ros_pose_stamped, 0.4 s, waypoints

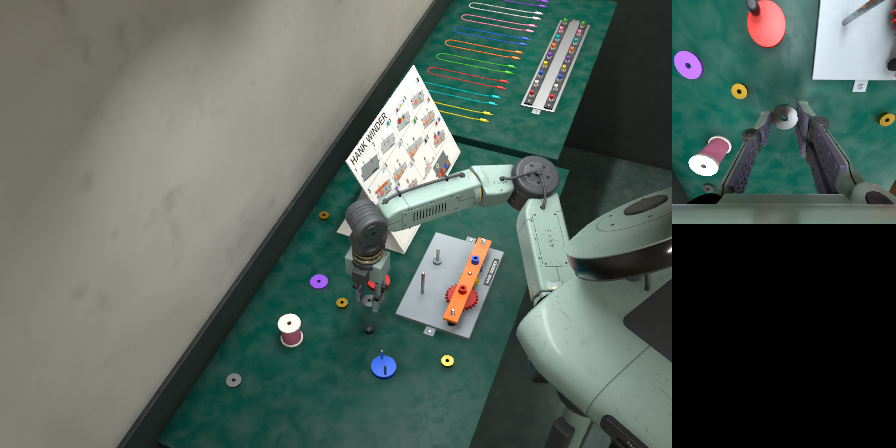R 631 136 96, 0 1 -100, -88 -47 0, 31. Base. Camera -140 713 1361, 57 -38 -73, -60 -80 -6
pose: {position: {x: 0.6315, y: 0.1357, z: 0.0961}, orientation: {x: -0.856, y: 0.517, z: 0.002, w: 0.003}}
gripper: {position: 0.0307}
base: {forward: 0.0000, left: 0.0000, turn_left: 0.000}

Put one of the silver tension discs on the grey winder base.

pose: {position: {x: 0.6560, y: -0.0065, z: 0.1217}, orientation: {x: -0.856, y: 0.517, z: 0.001, w: 0.001}}
gripper: {position: 0.0015}
